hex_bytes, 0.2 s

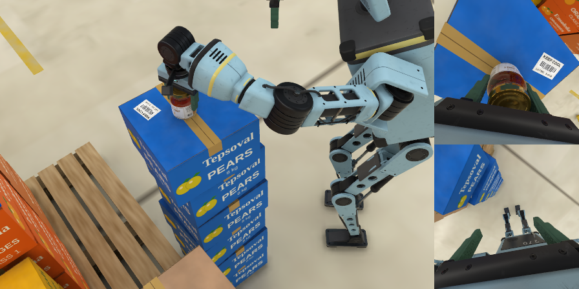R 92 794 1076, 0 100 0, 12 0 99, 110. L -184 909 858, -9 99 6, -85 -10 51, 69. Camera 2097, -8 79 61, 100 9 0

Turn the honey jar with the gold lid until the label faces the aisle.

8008008008008008000008077AB796832802785778
